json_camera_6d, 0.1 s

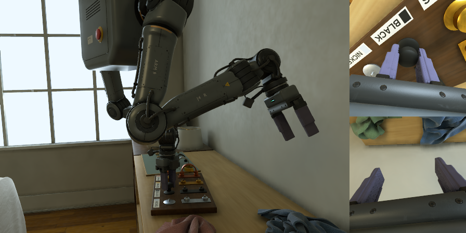R 332 44 722, 42 90 -11, -14 19 97, 94. L -26 288 1131, 3 99 10, 70 -9 70, 33. Base. Camera 448, -3 -100 -9
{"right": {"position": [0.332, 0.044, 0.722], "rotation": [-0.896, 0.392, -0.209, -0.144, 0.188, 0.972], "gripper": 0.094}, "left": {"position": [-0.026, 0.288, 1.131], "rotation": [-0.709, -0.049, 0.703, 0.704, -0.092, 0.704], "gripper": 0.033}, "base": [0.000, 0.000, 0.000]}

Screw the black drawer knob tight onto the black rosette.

{"right": {"position": [0.332, 0.044, 0.722], "rotation": [-0.896, 0.393, -0.209, -0.145, 0.186, 0.972], "gripper": 0.094}, "left": {"position": [-0.024, 0.288, 1.129], "rotation": [-0.597, -0.062, 0.800, 0.801, -0.085, 0.592], "gripper": 0.000}, "base": [0.000, 0.000, 0.000]}
